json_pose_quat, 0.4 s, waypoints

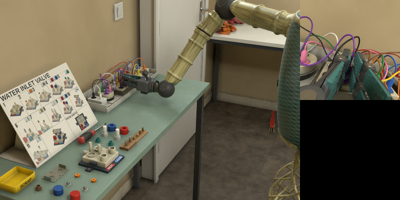R 990 -254 80, 100 -7 2, -7 -100 0, 10. Base. Camera -23 1583 906, 39 -82 -41, -90 -43 0
{"arm": {"position": [0.990, -0.254, 0.080], "rotation": [0.027, 0.700, -0.024, 0.713], "gripper": 0.010}, "base": [0.000, 0.000, 0.000]}

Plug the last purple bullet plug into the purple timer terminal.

{"arm": {"position": [0.989, -0.254, 0.067], "rotation": [0.025, 0.706, -0.025, 0.707], "gripper": 0.000}}
